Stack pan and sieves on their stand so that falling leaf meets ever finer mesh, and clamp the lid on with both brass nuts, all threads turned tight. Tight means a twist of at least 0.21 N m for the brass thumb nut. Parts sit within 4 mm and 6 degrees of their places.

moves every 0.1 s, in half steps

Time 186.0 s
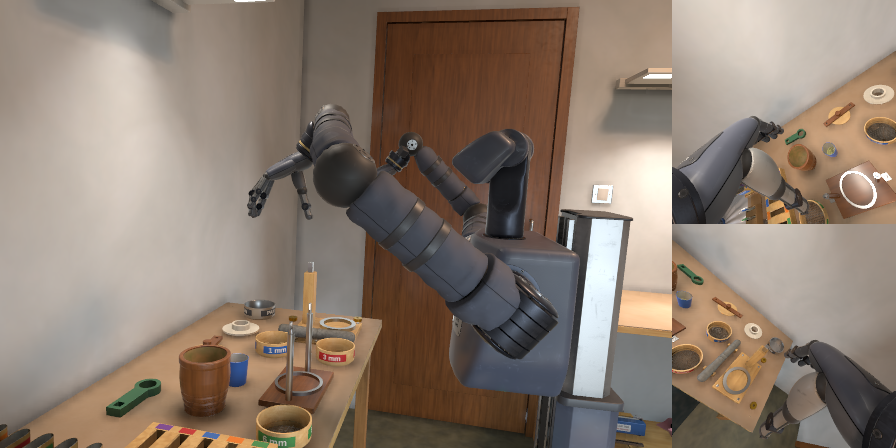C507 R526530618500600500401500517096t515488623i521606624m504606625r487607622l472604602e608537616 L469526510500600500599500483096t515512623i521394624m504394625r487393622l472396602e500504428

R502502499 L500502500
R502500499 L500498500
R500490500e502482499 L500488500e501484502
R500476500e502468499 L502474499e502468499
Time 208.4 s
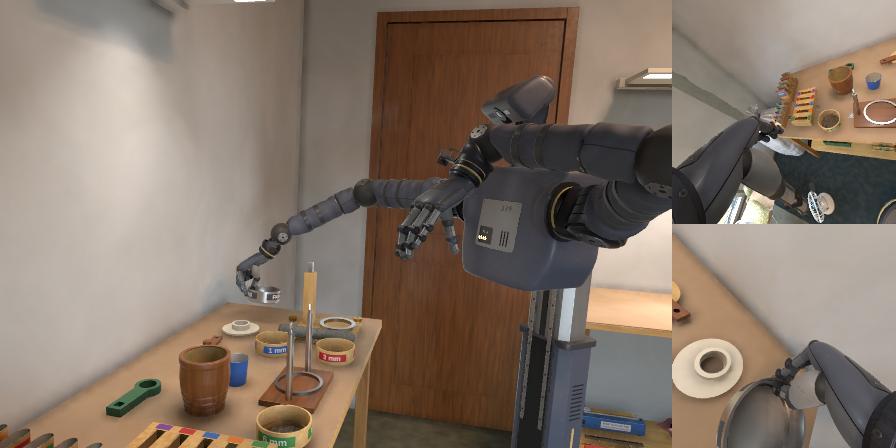C507 R430605634500600500400500501000t518539624i526549625m508550624r490543556l478541551e520522643 L540535464500600500591500542096t515512623i521394624m504394625r487393622l472396602e603494404

R526460407500496500500e545484540
R527460405e537486531
R528460404499496498500t501532484i493488495m497488493e530490526
R528460404499496498500e523492519
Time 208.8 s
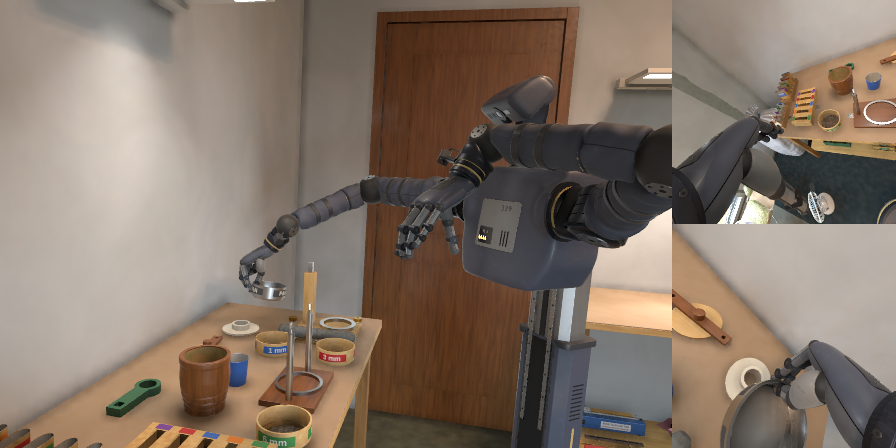C507 R436597615500600500400500498000t517539624i527549625m507551625r490543556l478541551e525519646 L540535464500600500591500542096t515512623i521394624m504394625r487393622l472396602e603494404

R529462405501496497500e516492511
R528460404i492487494e509490507
R528460404499496498500e504490502
R528462404500494500500i493486493e499488498
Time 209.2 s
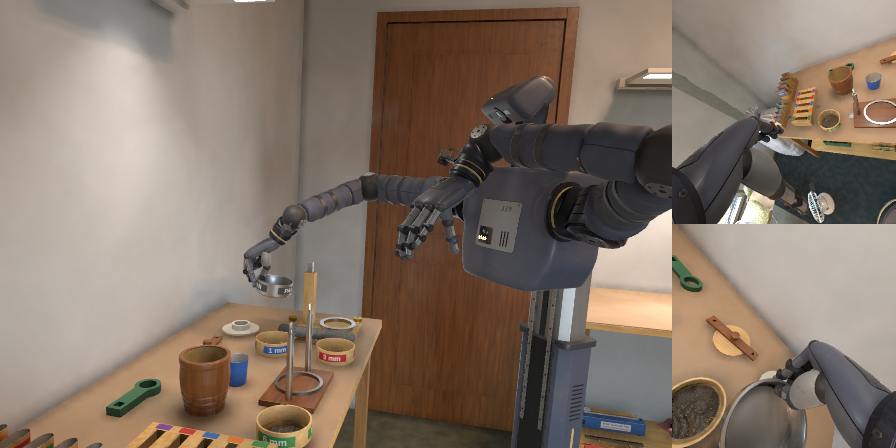C507 R443586591500600500400500495000t514540624i524551626m502550624r490543556l478541551e523517645 L540535464500600500591500542096t515512623i521394624m504394625r487393622l472396602e603494404

R530462403i495483492m503489494
R530462403499496498500
R528460404499496498500
R528460404501496497500
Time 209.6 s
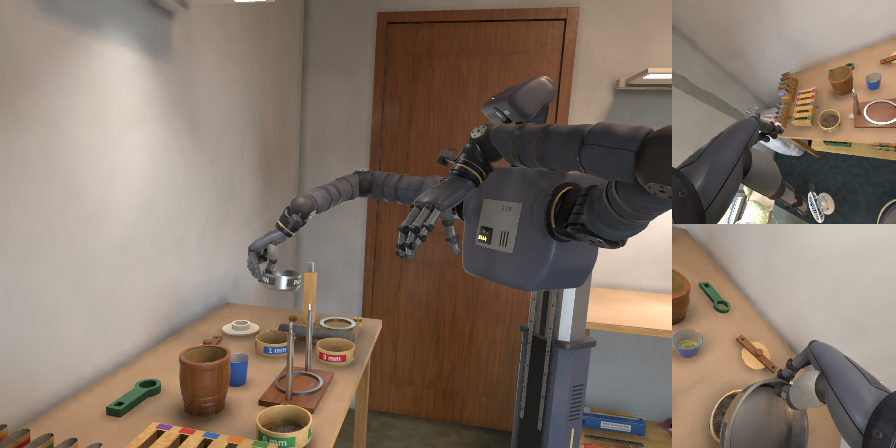C507 R450576570499600500400499492000t515540624i522550626m508551625r490543556l478541551e517514639 L540535464500600500591500542096t515512623i521394624m504394625r487393622l472396602e603494404

R530462403501496497500e475472466
R530462403499496498500
R528460404500496500500
R530462403500496500500
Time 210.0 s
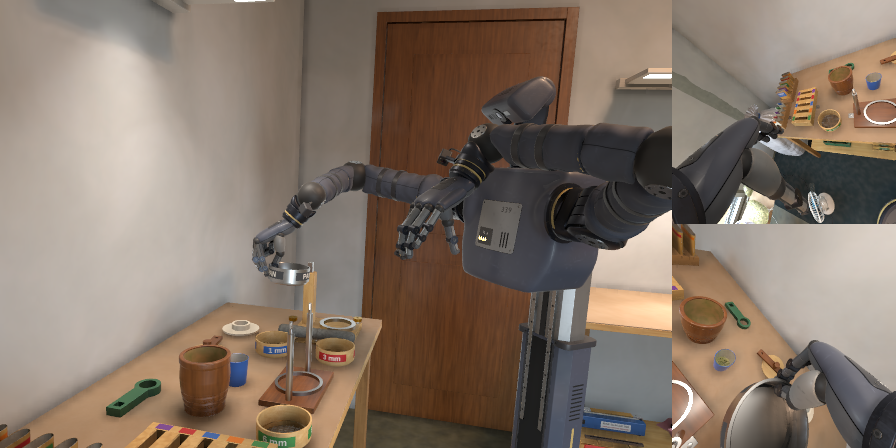C507 R457567548499600500401499489000t515540624i522550626m508551625r490543556l478541551e508509627 L540535464500600500591500542096t515512623i521394624m504394625r487393622l472396602e603495404

R529466401499496498500e473468444
R528480399501496497500e472470435
R530500398502496499500e474480429
R526536412500496500500e478498436
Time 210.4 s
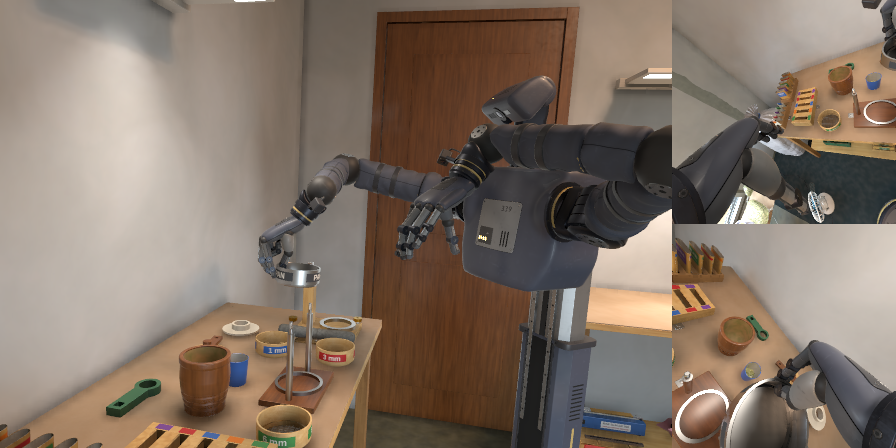C507 R465564526500600500401500486000t515540624i522550626m508551625r490543556l478541551e501504610 L540535464500600500591500542096t515512623i521394624m504394625r487393622l472396602e602495404

R519570430
R512594458499498498500
R504606479
R499612491e494542490
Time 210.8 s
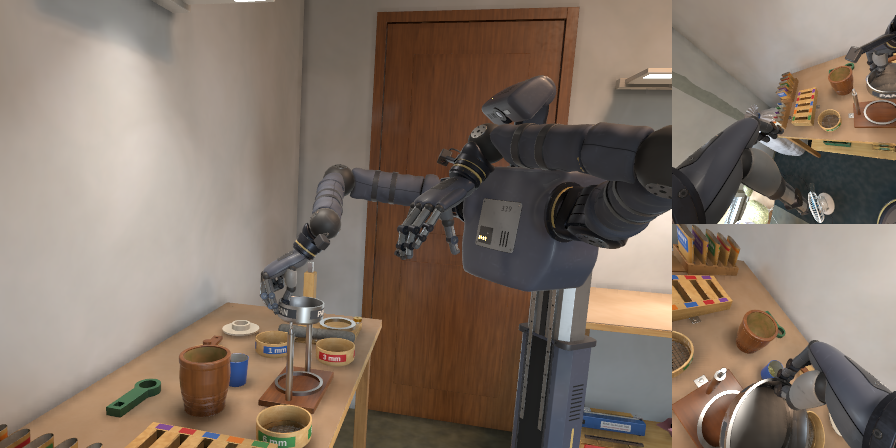C507 R467585518501600500401501485000t515540624i522550626m508551625r490543556l478541551e496512598 L540535464500600500591500542096t515512623i521394624m504394625r487393622l472396602e603494404

R498612497e496544493
R499612498e498548489
R499610498
R497592499
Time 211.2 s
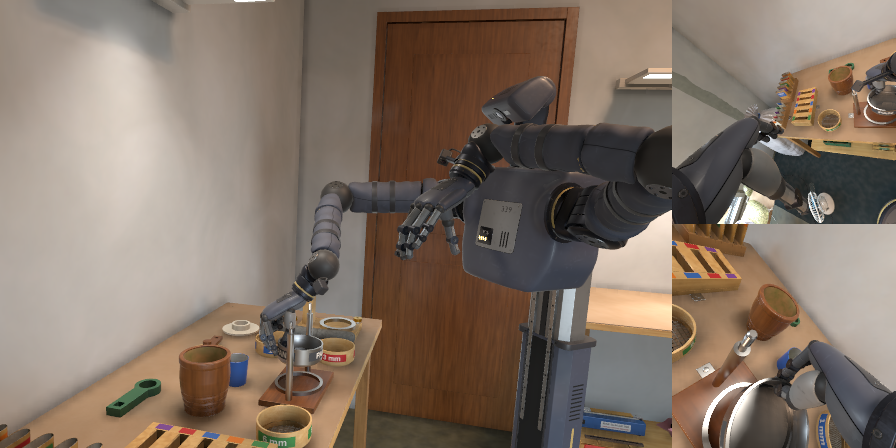C507 R467609518501600500401501485000t515540624i522550626m508551625r490543556l478541551e495524593 L540535464500600500591500542096t515512623i521394624m504394625r487393622l472396602e603495404

R497568502
R498540501t505531484i497484493m497487493
hold
hold
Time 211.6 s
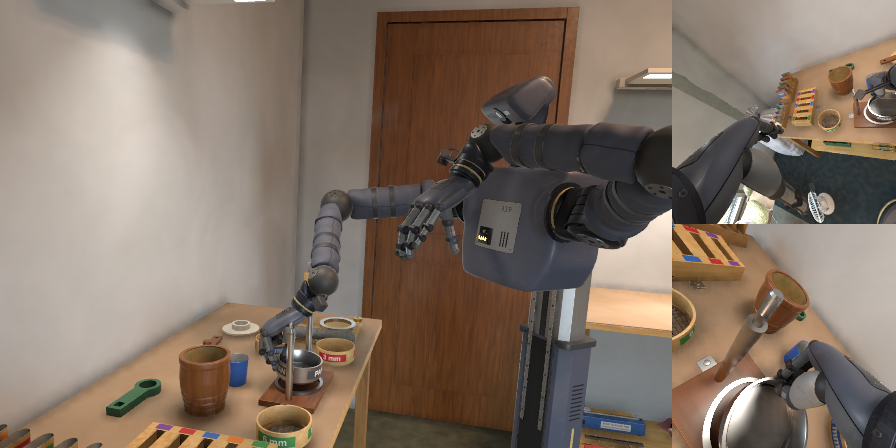C507 R467616518500600500401500485000t514540624i523551626m503550624r490543556l478541551e496530592 L540535464500600500591500542096t515512623i521394624m504394625r487393622l472396602e603495404

Rm502491495
hold
R496504493
R495508484496500498500t503531484m500489493
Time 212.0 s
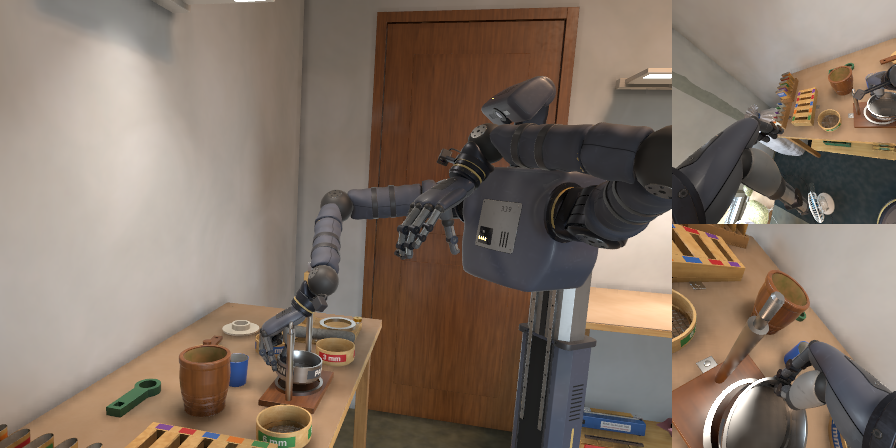C507 R467616517500600499401500485000t515540624i523551626m507551625r490543556l478541551e496530591 L540535464500600500591500542096t515512623i521394624m504394625r487393622l472396602e603495404

R497514479495500496500
R499518487i496484493m497487493e500498500
R500518496499500498500e500496504
R499514498498500497500
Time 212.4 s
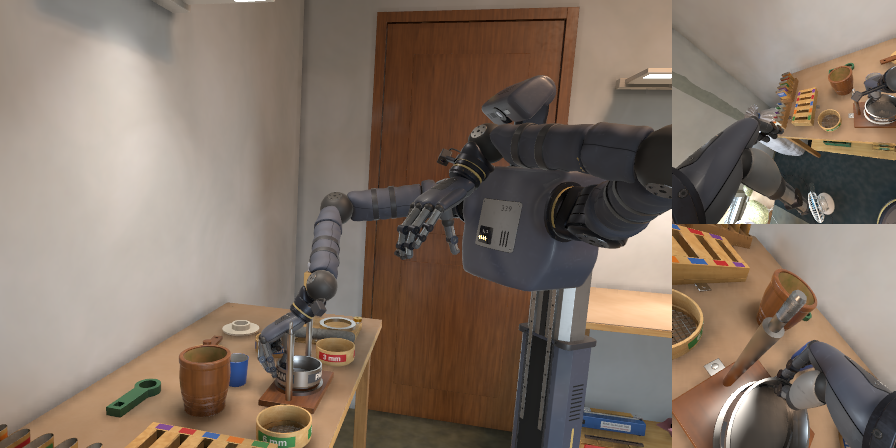C507 R468619515502600497401502485000t515540624i522551626m509551625r490543556l478541551e496532589 L540535464500600500591500542096t515512623i521394624m504394625r487393622l472396602e603494404

R500514500501500495500
R496516500502500492500t504531484i497484492m496486492
R493514497501500490500
hold
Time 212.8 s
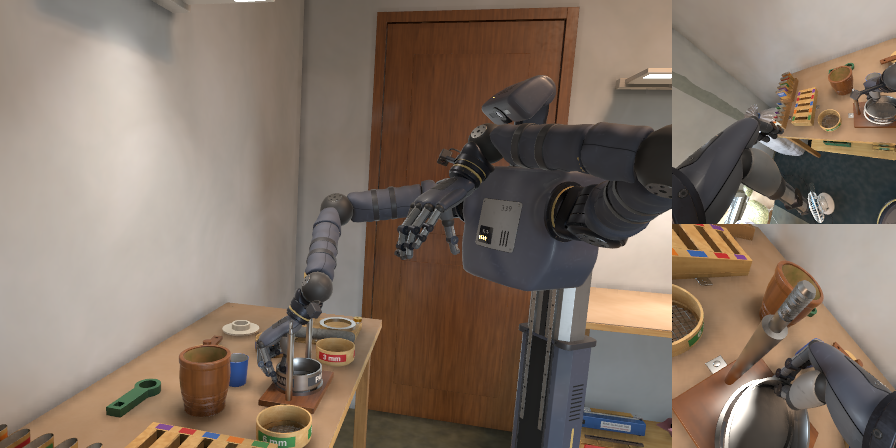C507 R467621515508600497401507485000t515540624i525550625m507551625r490543556l478541551e496533588 L540535464500600500591500542096t515512623i521394624m504394625r487393622l472396602e603494404

Ri495488495m498487493
hold
R496506500
Rt503519492i497492497m500492496
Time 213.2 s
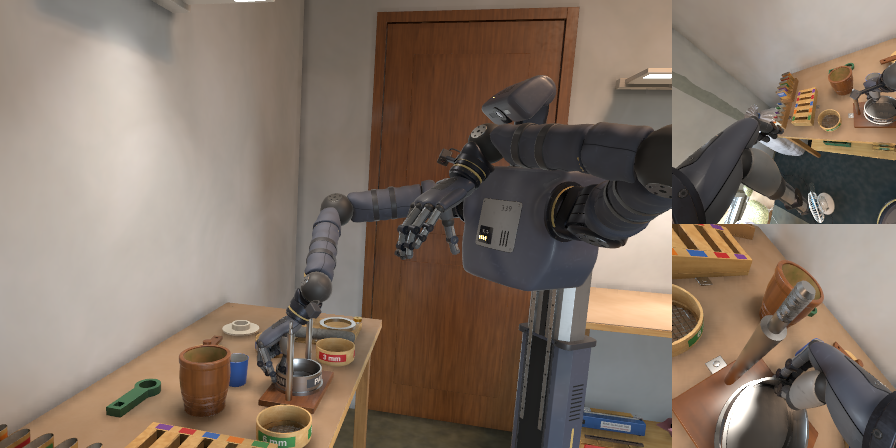C507 R467621515508600498401507485000t515540624i525551626m504550625r490543556l478541551e496533588 L540535464500600500591500542096t515512623i521394624m504394625r487393622l472396602e603494404

R497504499t501503499i500498499m501499499
Rt500499500i501501500m501502500
Rt500498500i501505501m501503500
R496502498t500497500i501504500m501504500
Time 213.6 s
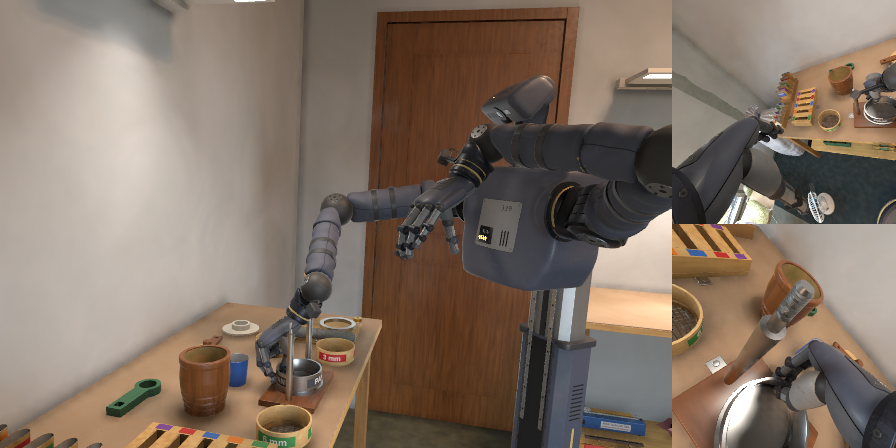C507 R467621515508600498401508485001t515537624i526553626m505553625r490543556l478541551e496533588 L540535464500600500591500542096t515512623i521394624m504394625r487393622l472396602e603494404

Rt500494500i500508499m500507500r500499501l500499501
R496494498t500486500i499514499m500514500r500499502l500499504
R497474499t500489500i499513500m500513501r500498506l500499503
R497448499t500494500i499509500r500499504l501499506
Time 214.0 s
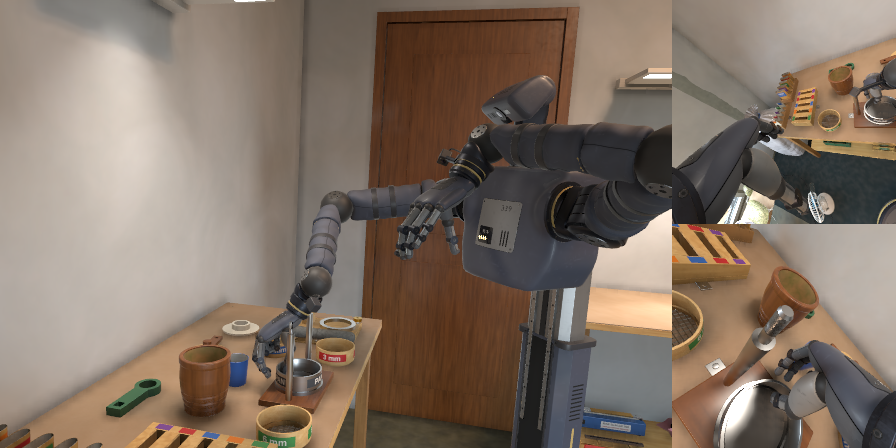C507 R467616515508600498401508485026t515525624i526567626m505567625r490541560l478540554e496531589 L540535464500600500591500542096t515512623i521394624m504394625r487393622l472396602e603494404

R497422499t500499500i498503500m501503500r500499507e497442530
R493418511r500499505l501499504e499436538
R481440542501498502500l500500502
R470472570502498503500
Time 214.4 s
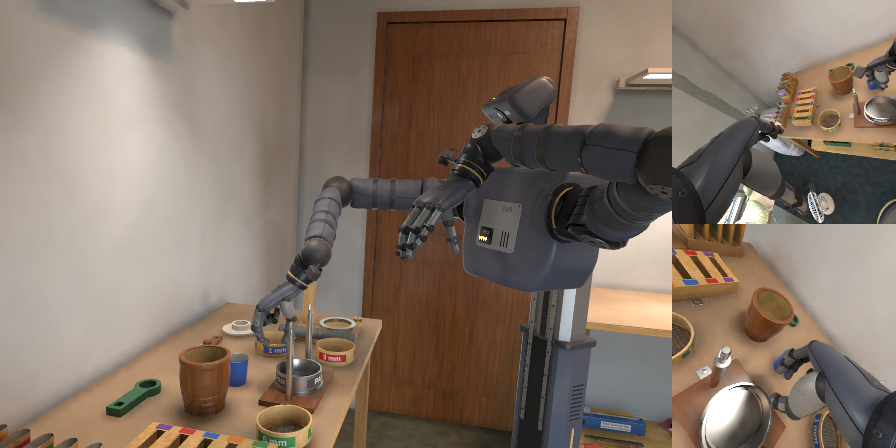C507 R465601521506600498401506484028t515525624i524568625m506568625r490540565l478539559e496521597 L540535464500600500591500542096t515512623i521394624m504394625r487393622l472396602e603495404

R464502587r500500501
R462522593501498502500e524494586
R462528593502498503500e530494585
R461526591500500504500e532500581
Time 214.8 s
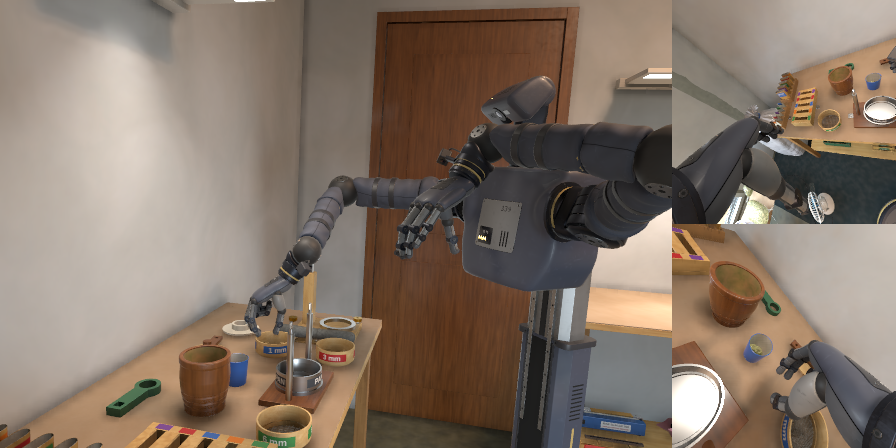C507 R458603540505600499401504484028t515525624i524568625m506568625r490540566l478539559e500520613 L540535465500600500591500542096t515512623i521394624m504394625r487393622l472396602e603494404

R462528593500500504500e536500579
R462526593502498503500
R461526594502498503500
R464526584502500503500
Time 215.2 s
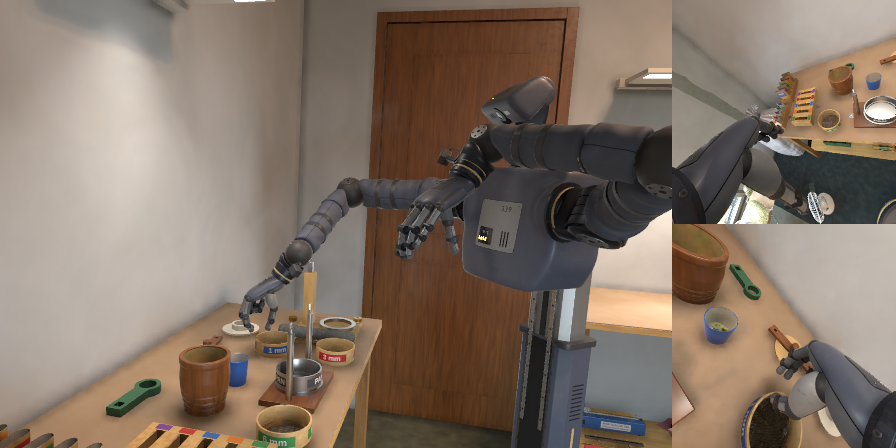C507 R450608561501600499402501483028t515525624i524568625m506568625r490540566l478539559e506522625 L540535464500600500591500542096t515512623i521394624m504394625r487393622l472396602e603495404

R473520563502500503500
R483512541
R490508518
hold
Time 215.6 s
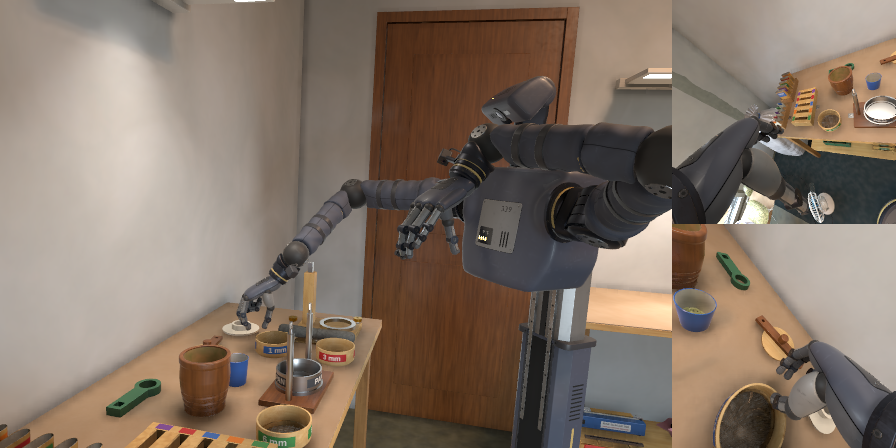C507 R447611571500600500402500483028t515525624i524568625m506568625r490540566l478539559e509523630 L540535464500600500591500542096t515512623i521394624m504394625r487393622l472396602e603495404

hold
hold
hold
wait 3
R496524498t500505500i500495500m500496500e505496509
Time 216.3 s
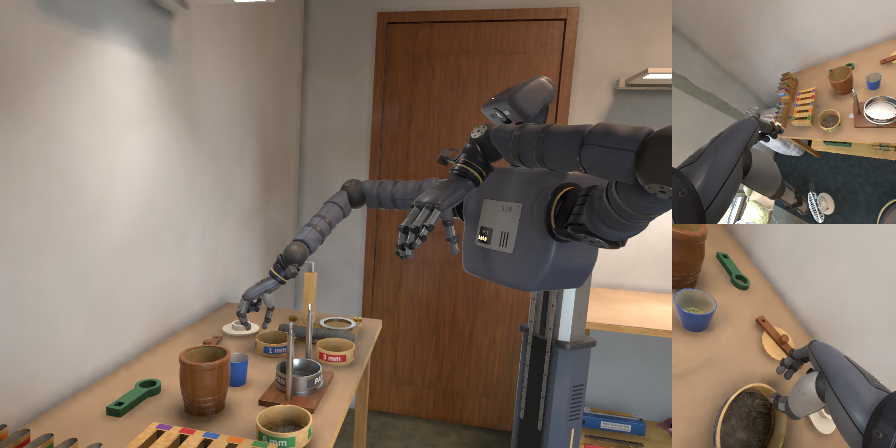C507 R447611571500600500402500483027t515525624i524568625m506568625r490540566l478539559e509523630 L540535464500600500591500542096t515512623i521394624m504394625r487393622l472396602e603495404

R496544498
R497552499t500505500i500495500m500496500
R497552499t500504500i500495500m500495500
R496542500t500504500i500495500
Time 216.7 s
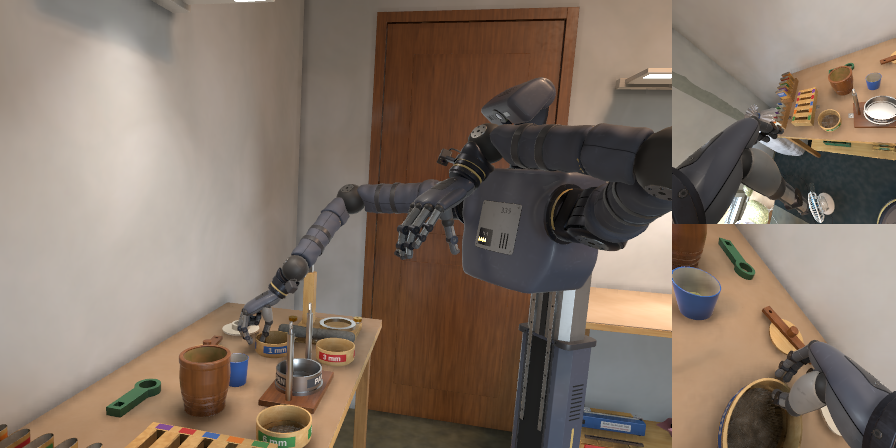C507 R447622570500600500402500482015t515532624i524562626m506562625r490540566l478539559e507527626 L540535464500600500591500542096t515512623i521394624m504394625r487393622l472396602e603495404

R497530499t500504500i500495500m500495500
R498518501t500504500i500494500m500495500
R497508499t500504500i500495500m500495500
Rt500504500i500494500m500495500
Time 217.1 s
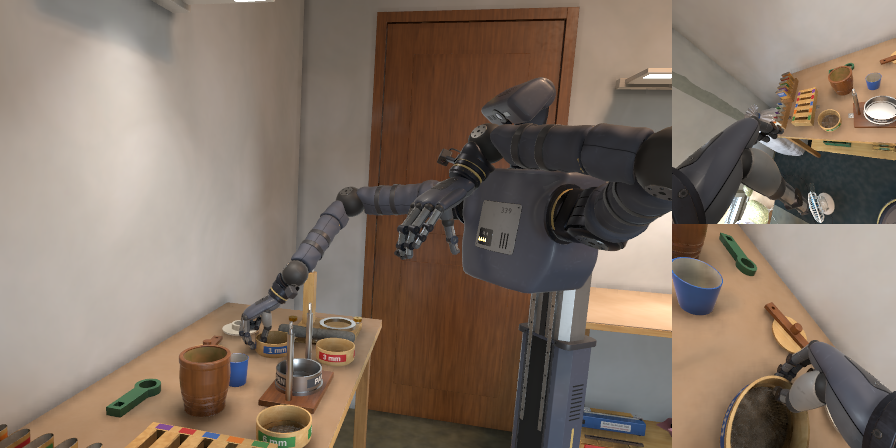C507 R447624570500600500402500483006t515536624i524556626m506557625r490540566l478539559e507529625 L540535464500600500591500542096t515512623i521394624m504394625r487393622l472396602e603495404

Rt500504500i500495500m500495500
Rt500504500m500495500
R497506499
Rt501511496i498493497m499496497r500500499l501500499
R497504499t502523490i496488495m499491494r500500497l501500497
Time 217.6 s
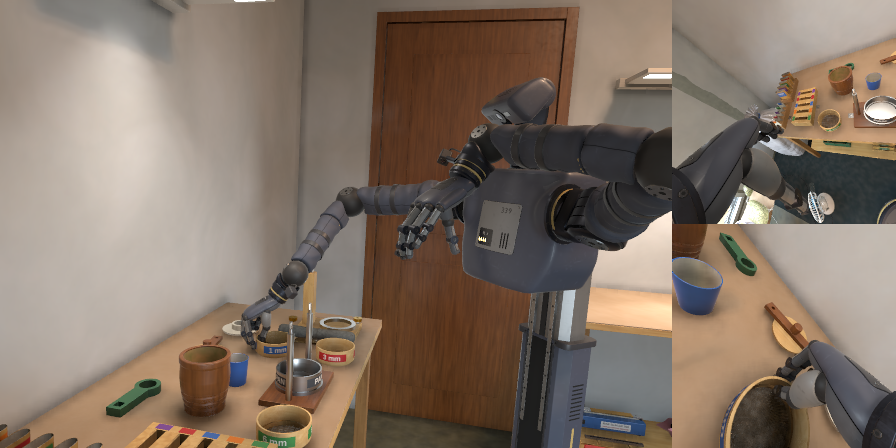C507 R447625570500600500402500483000t515539625i524552626m506552625r490540566l478539559e507529625 L540535464500600500591500542096t515512623i521394624m504394625r487393622l472396602e603495404

R497500499t504532483i495484492m499487491
R497490499t504530484r500500497
R497474499t505530485i495483492m500486493r500500497l501500498
R497460499i493485493m503487493l501501498
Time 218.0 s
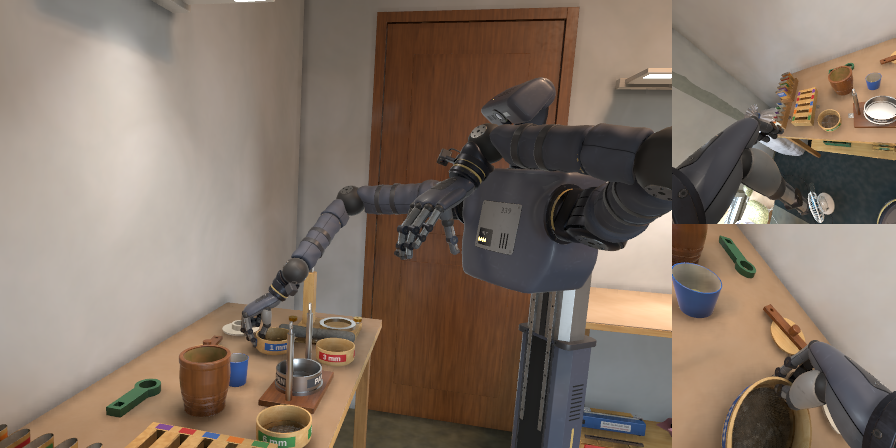C507 R447621570500600500402500483000t515540624i526550625m502551624r490540562l479539556e507527626 L540535464500600500591500542096t515512623i521394624m504394625r487393622l472396602e603495404

R497454499r500500497l500500498e521468534
R497456499t504530485i494483492r500500497l500500498e518466529
R496476500e514478524
R496496498t503529485i495481491m500488493r500501497l500501498e516494523
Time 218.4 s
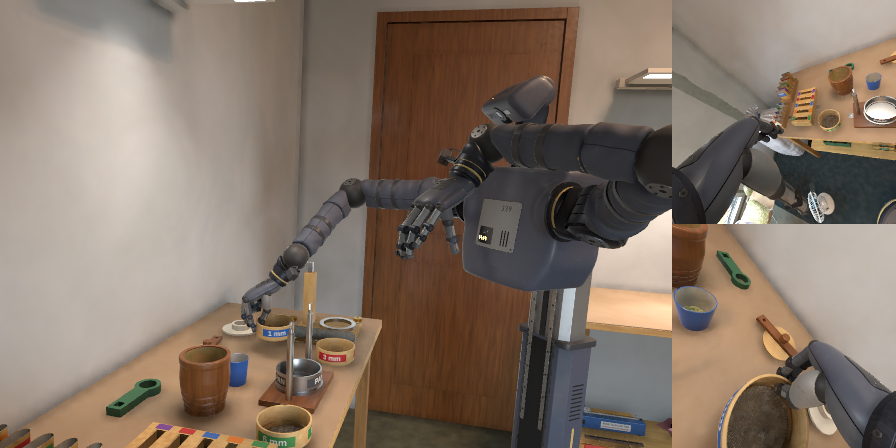C507 R447612571500600500402500483000t516541624i524552626m505551624r490540559l479540553e508522629 L540535464500600500591500542096t515512623i521394624m504394625r487393622l472396602e603495404

R496502498e515500521
Re514496520
Rm502488493r499501499l500501499
hold
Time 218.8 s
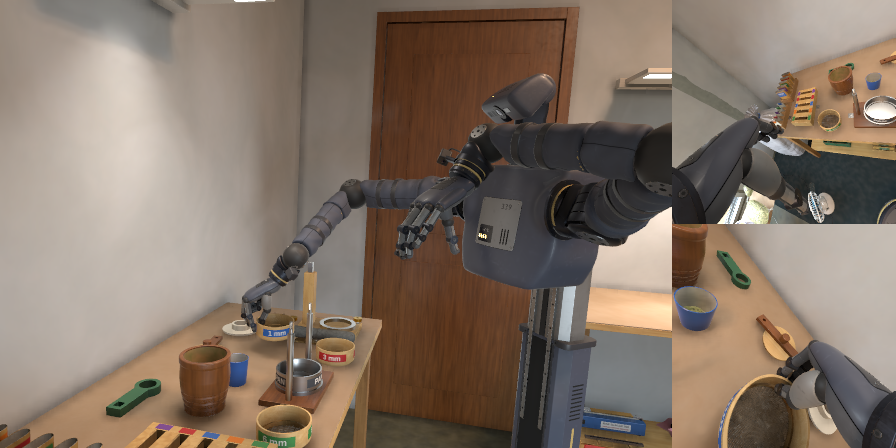C507 R447612571500600500402500483000t515541624i523552626m503551624r490541557l478541552e509523629 L540535464500600500591500542096t515512623i521394624m504394625r487393622l472396602e602494404

R497500499
R496480498m499489494r500502499
R498454497
R501426490
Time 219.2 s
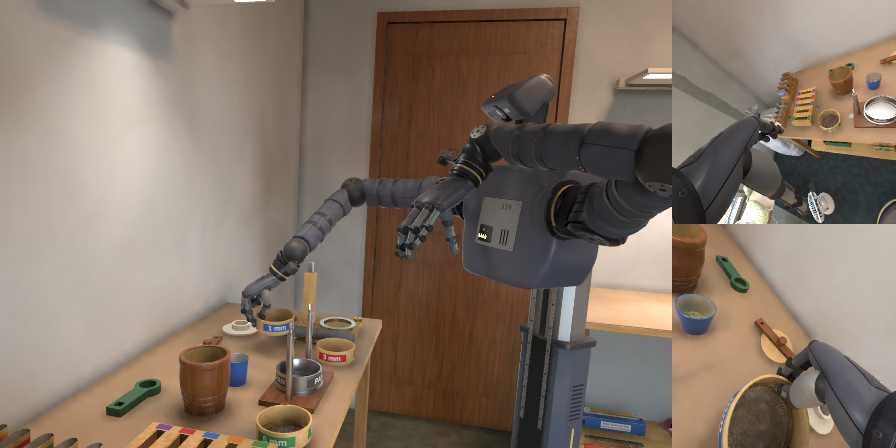C507 R447607570500600500402500483000t515541624i523551626m503551624r490543556l478542551e510521631 L540535464500600500591500542096t515512623i521394624m504394625r487393622l472396602e602494404

R504408484t503529485m502488493e525460534 Le508492502
R508404474e524458528
R511406463499502498500e515468517
R514410454e510468508 Le503492501
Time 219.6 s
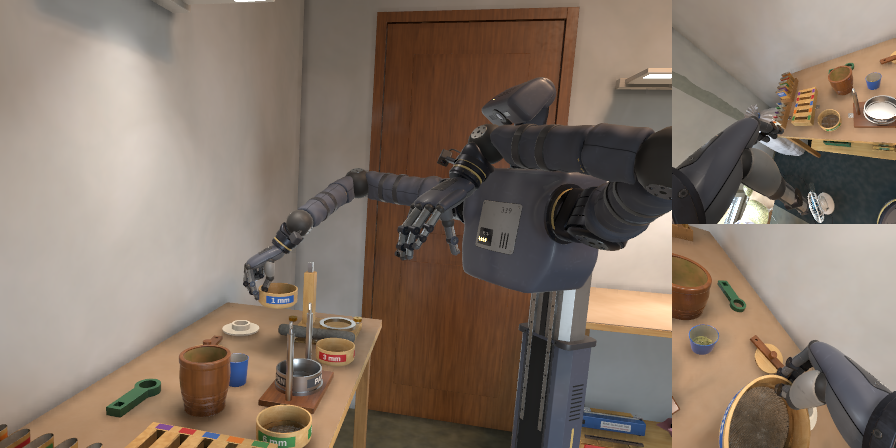C507 R449585565500600500401500483000t515541624i523551626m503551624r490543556l478542551e512514633 L540535464500600500591500542096t515512623i521394624m504394625r487393622l472396602e603494404

R517414448502502499500
R520424437502504499500
R522426428
R526436423502504499500
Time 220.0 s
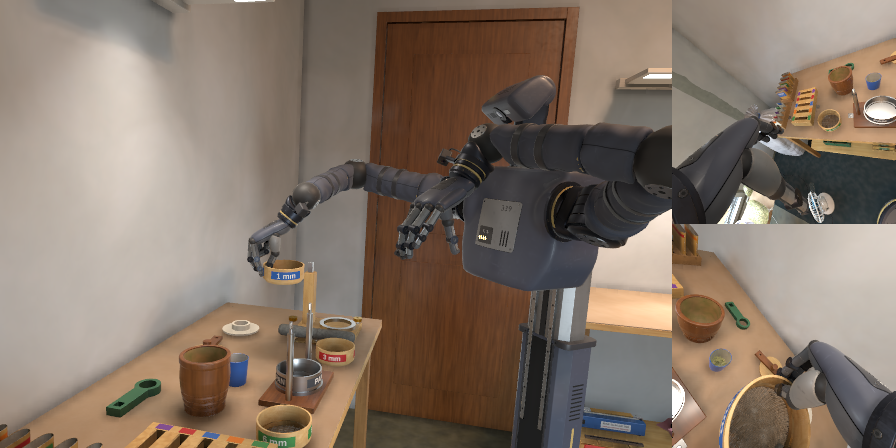C507 R454567551500600500401500486000t515541624i523551626m504551624r490543556l478542551e509506627 L540535464500600500591500542096t515512623i521394624m504394625r487393622l472396602e602495404

R529442417502504499500e484458458
R529450413499504498500e485456451
R533460410499504498500e484460442
R533486408500506500500e482470431
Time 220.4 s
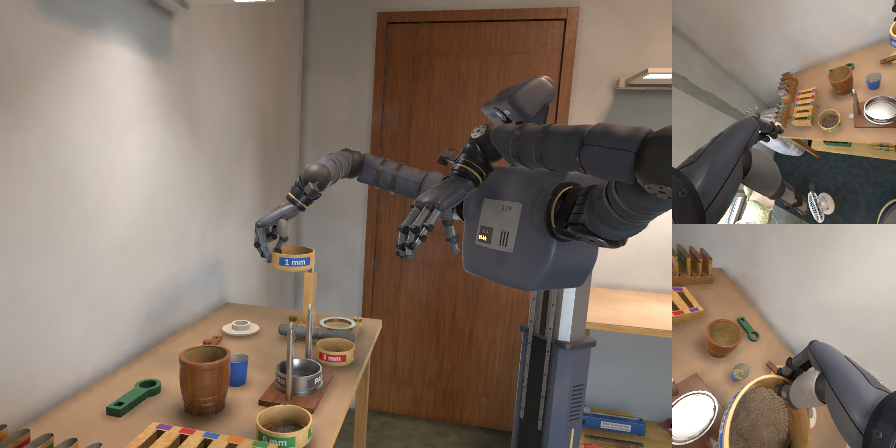C507 R460556535500600500401500489000t515541624i523551626m504551624r490543556l478542551e503498612 L540535464500600500591500542096t515512623i521394624m504394625r487393622l472396602e602495404

R530516410e482484431
R522556428500504500500e482508443
R515586451t502529485i495481490e484524458
R506604475e487536475
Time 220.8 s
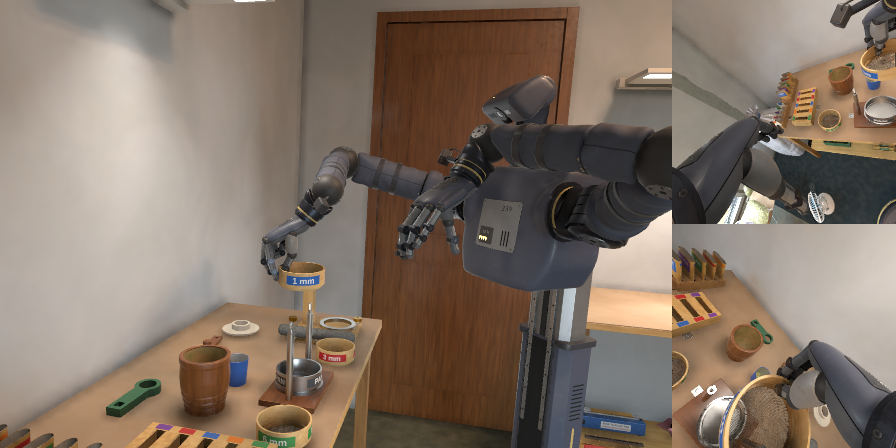C507 R467565517500600500400500492000t515541624i523551626m504551624r490543556l478542551e498500596 L540535464500600500591500542096t515512623i521394624m504394625r487393622l472396602e602495404

R499608491e490540487
R498608497e491546493
R499608498e493546492
R499610498e495546491
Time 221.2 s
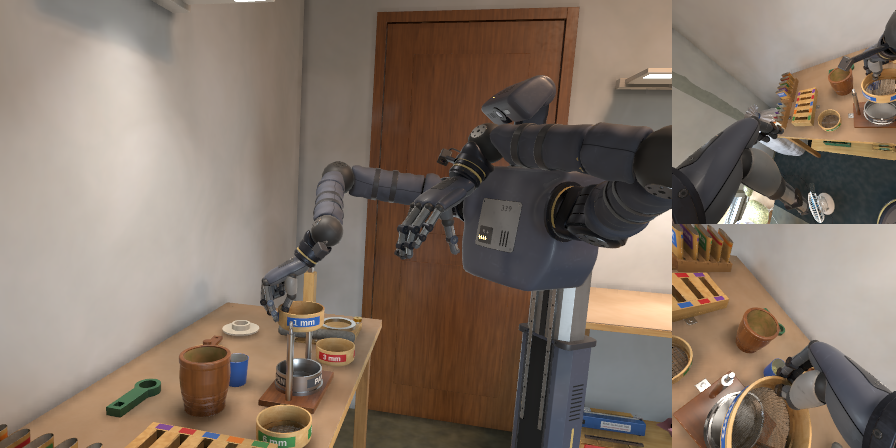C507 R468589516500600500400500492000t514541624i524551625m504551624r490543556l478542551e495512592 L540535464500600500591500542096t515512623i521394624m504394625r487393622l472396602e602495404

R497604499e497546490
R497584499
R499558498
R497532499
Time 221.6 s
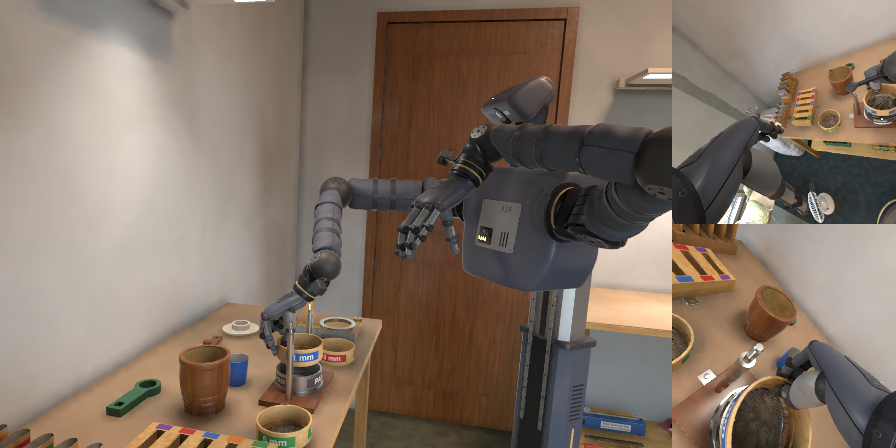C507 R468607516500600500400500492000t514541624i524551625m504551624r490543556l478542551e495522588 L540535464500600500591500542096t515512623i521394624m504394625r487393622l472396602e602495404

hold
hold
hold
hold
R496506498500500504500
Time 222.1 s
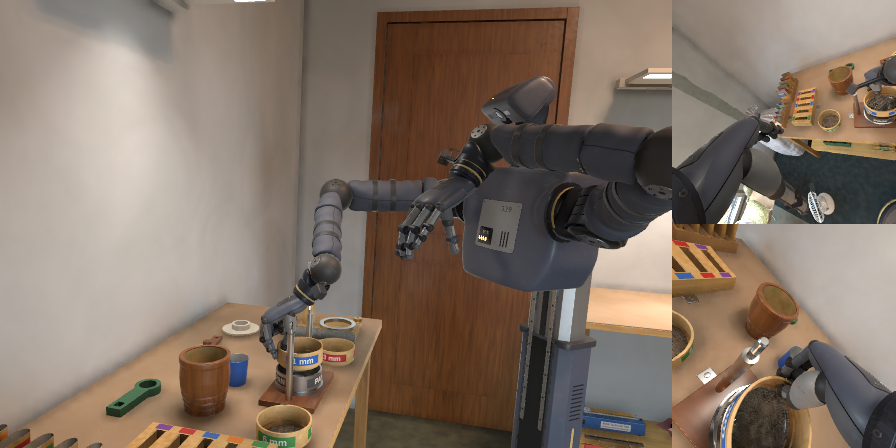C507 R468608516500600500400500492000t514541624i524551625m504551624r490543556l478542551e495522588 L540535464500600500591500542096t515512623i521394624m504394625r487393622l472396602e602495404

R498510497499500510500
R500514496499500510500
R499516498
R502518499501500497500
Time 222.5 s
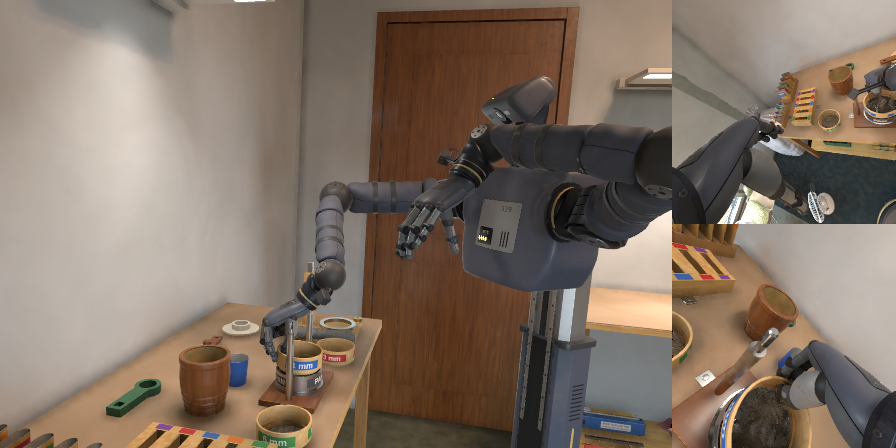C507 R468610516494600499401493492000t514540624i524550625m504551624r490543556l478542551e495525587 L540535464500600500591500542096t515512623i521394624m504394625r487393622l472396602e602495404

R501516497501500495500
R495514496500500493500t502530485i494481490
R493514497500500493500
R495512496501500495500
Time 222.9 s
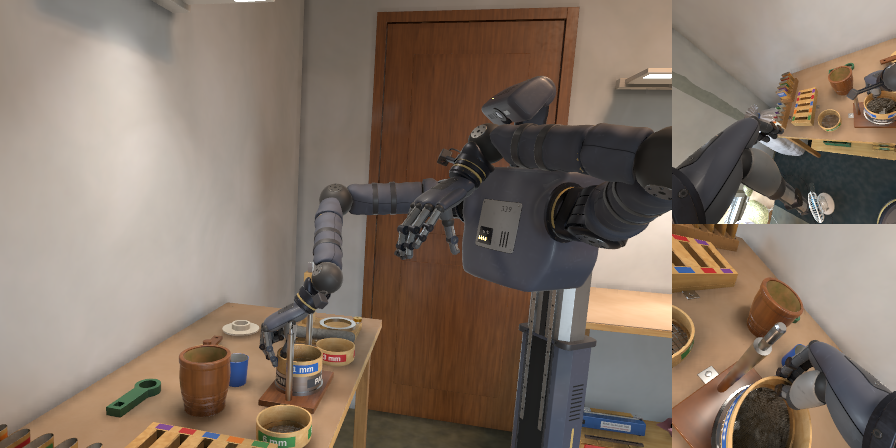C507 R468612515498600500400498492000t514540624i524550625m504551624r490543556l478542551e495526586 L540535464500600500591500542096t515512623i521394624m504394625r487393622l472396602e602495404

R496506498501500497500
R497506499
hold
Rt501523490i495485493m501489494
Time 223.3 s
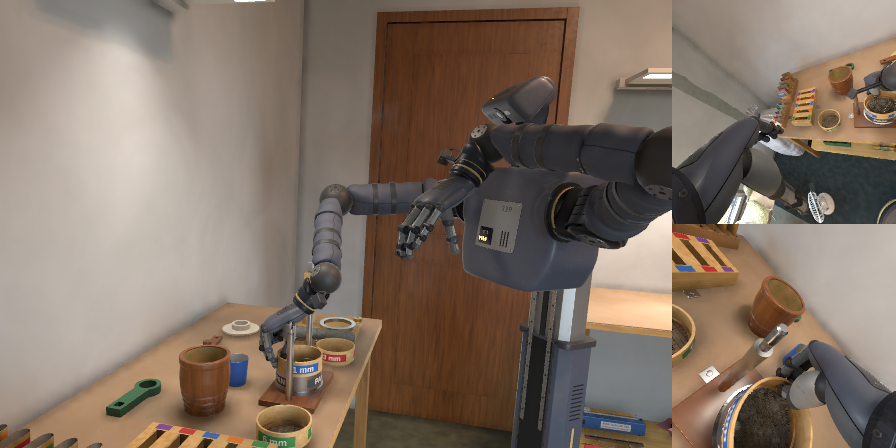C507 R468613515499600500400499492000t514540624i525550625m504551624r490543556l478542551e495526586 L540535464500600500591500542096t515512623i521394624m504394625r487393622l472396602e602495404

Rt500508497i498495498m501497498
R497504499t500499500i501501500m500501500
Rt501498500i504501500m501502500
Rt501497500i502504500m500503500
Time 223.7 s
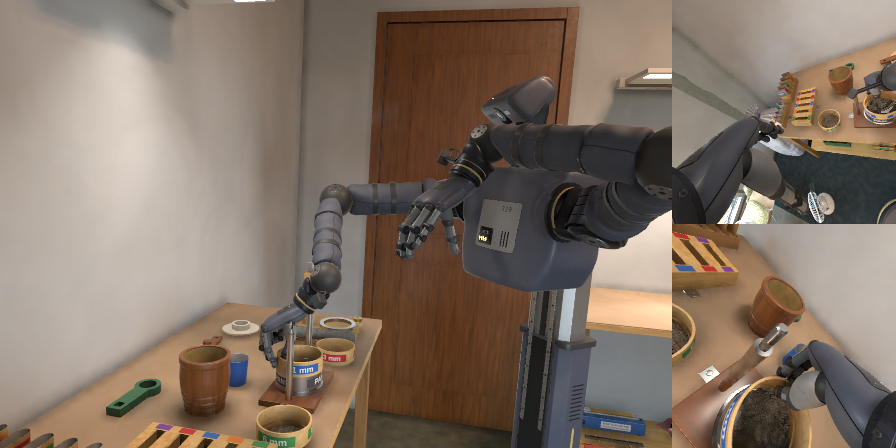C507 R468613515499600500400499492000t514538624i524552625m503552624r490543556l478542551e495526586 L540535464500600500591500542096t515512623i521394624m504394625r487393622l472396602e602495404

Rt500497500m500504500
R496498498t501488500i500512500m501513501r500498503l500499502
R497476499i500514500m501513501r500497504l501498506e499470510
R497452499i499512500m502511501r500499505l500499504
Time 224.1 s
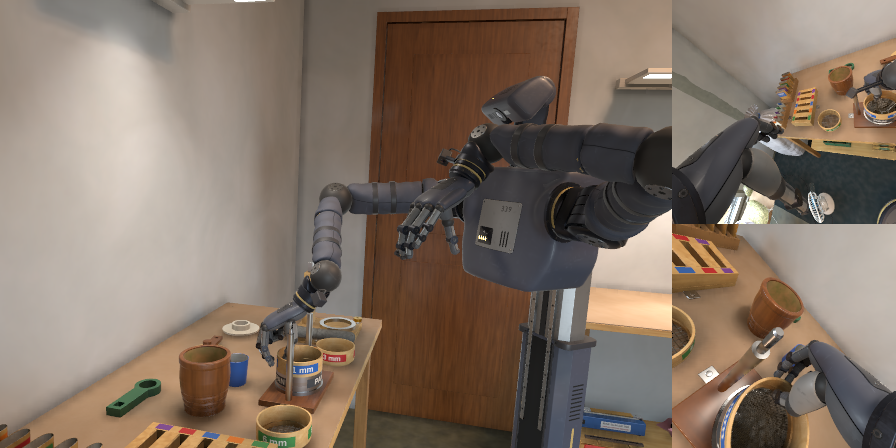C507 R468610515499600500400499492019t515529624i525562625m503563625r490541558l478540553e495524587 L540535464500600500591500542096t515512623i521394624m504394625r487393622l472396602e602495404

R499424498i499506500m502505500r500499503
R499404498m502502500r500500502l500500502e503438533
R501396506r500500502e508430540
R508400516r500500502e512434551
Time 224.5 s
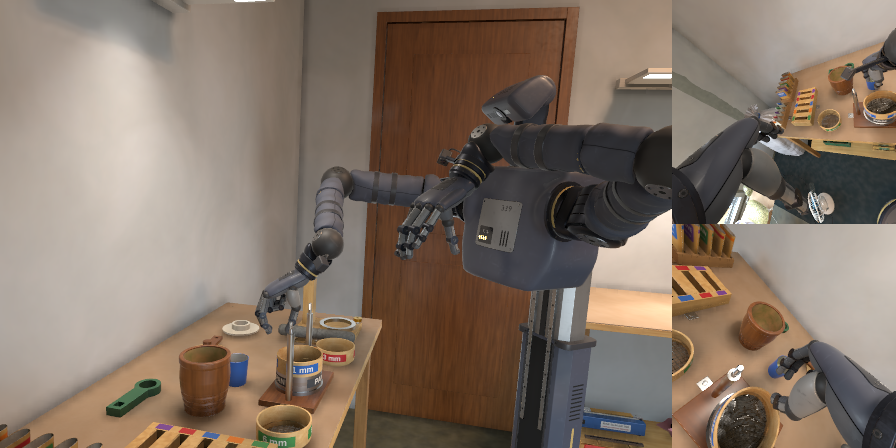C507 R468593516499600500400499492028t515525624i524568625m506568625r490541562l478540557e495512592 L540535464500600500591500542096t515512623i521394624m504394625r487393622l472396602e602495404

R514410536502498499500r500500502l500500502e518442564
R523424554502496499500r500500502e524450583
R532454576500494500500r500500502e532472600
R539484591500494500500r500500502l501500501e540490613
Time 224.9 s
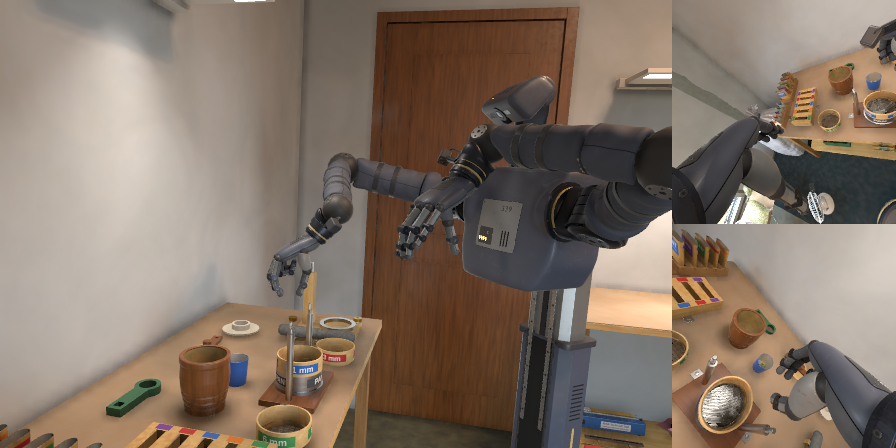C507 R474573528498600500401498489028t515525624i524568625m506568625r490541564l478540559e500503607 L540535464500600500591500542096t515512623i521394624m504394625r487393622l472396602e602495404

R541510595501494497500e546506612
R539530591501494497500l501499501
R536550583502494499500
R532566576502496499500
